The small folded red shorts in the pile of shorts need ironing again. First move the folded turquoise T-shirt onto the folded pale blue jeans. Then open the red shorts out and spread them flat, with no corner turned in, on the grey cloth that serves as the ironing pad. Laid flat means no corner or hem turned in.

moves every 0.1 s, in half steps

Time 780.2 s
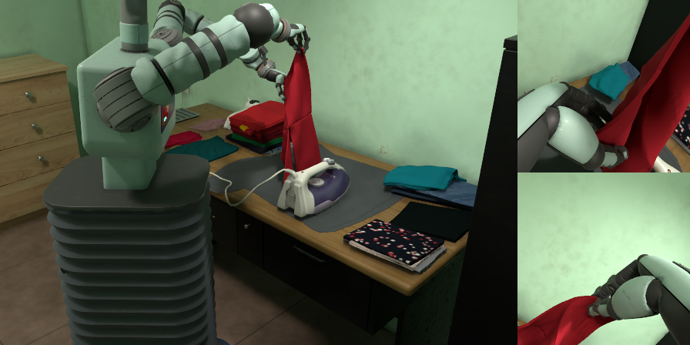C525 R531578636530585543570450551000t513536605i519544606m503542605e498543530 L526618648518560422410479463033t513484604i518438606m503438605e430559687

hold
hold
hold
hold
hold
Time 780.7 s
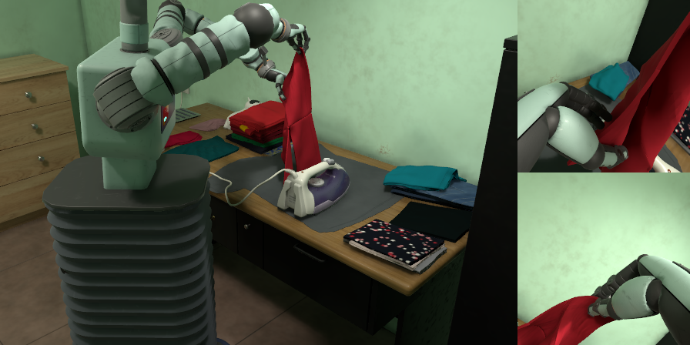C525 R531578636530585543570450551000t513536605i519544606m503542605e498543530 L526618648518560422410479463033t513484604i518438606m503438605e430559687

hold
hold
hold
hold
hold
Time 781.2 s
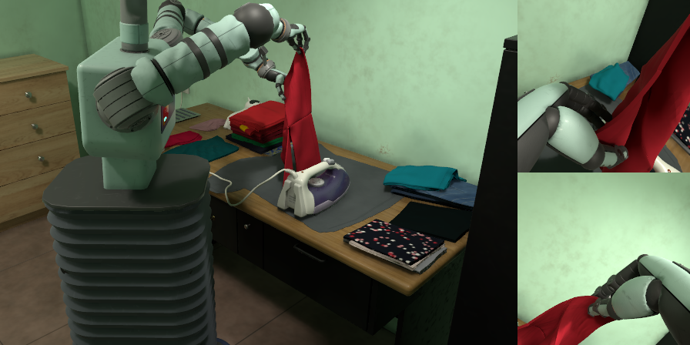C525 R531578636530585543570450551000t513536605i519544606m503542605e498543530 L526618648518560422410479463033t513484604i518438606m503438605e430559687

hold
hold
hold
L493494501500504500500t500497500i500504500m500503500
L489492504500506500500t500495500i500505500m500505500
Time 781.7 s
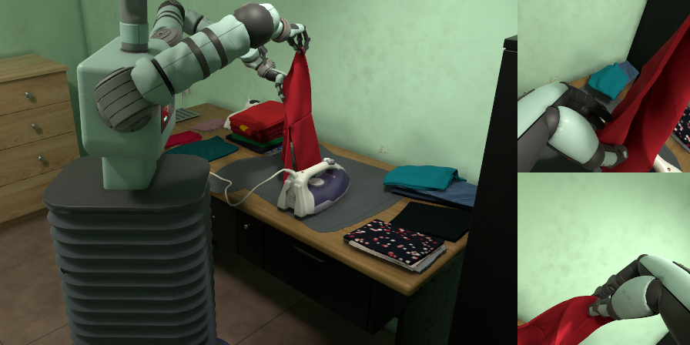C525 R531578636529585543570450551000t513536605i519544606m503542605e498543530 L525618649517560422409479465030t513482604i518440606m503440605e429559687

L485490509500508500500t500495500
L482490511500512500500t500495499i500504499m500501499
L483490508500512500500t501487497i500510498m500504499
L489492506500508500500t500498500i500503500m500501500
L493494501t500494499i500505499m500503500
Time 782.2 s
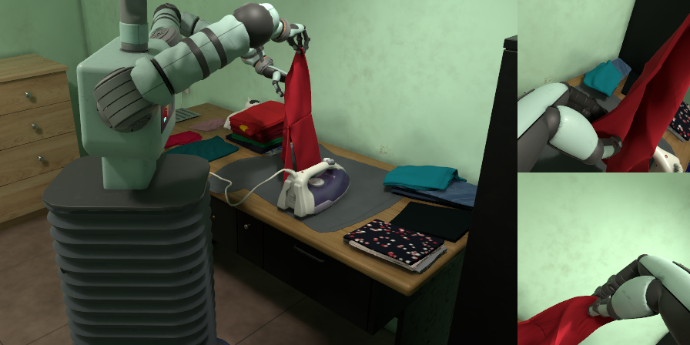C525 R531578636530585543570450551000t513536605i519544606m503542605e498543530 L522616652510560421406479472014t513473603i518448605m503444605e426562687

L496496498500502500500t499506502i500495501m500499501
L497496497
Lt500505501
hold
Lt500494500i500505500m500505500
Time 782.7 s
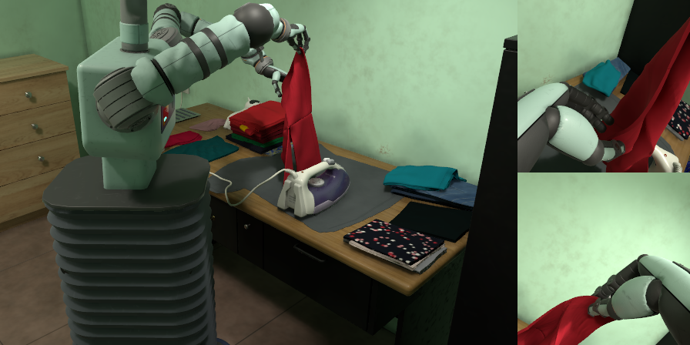C525 R531578636530585543570450551000t513536605i519544606m503542605e498543530 L522616652510560420406479473021t513478605i518444606m503444605e426562687

Lt500494500
Lt500494500i500506500m500506500
Lt500495500i500506500m500506500
Lt500495500i500506500m500506500
Lt500495500i500506500m500506500
